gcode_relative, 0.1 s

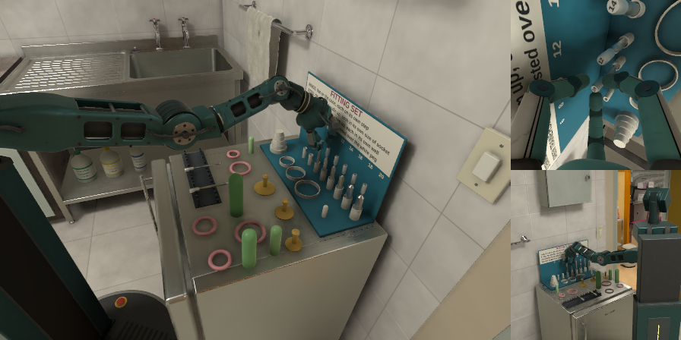R 618 516 132, 33 32 -89, -90 -17 -40, 19, tips 0 -18 152, 16 9 153, -15 9 153. Base. Camera 600 -256 588, -19 77 -61, 97 25 2

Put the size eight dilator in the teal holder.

G91 G1 X-0.5 Y-0.9 Z3.9 A0.0 B0.0 C0.0 S20.5
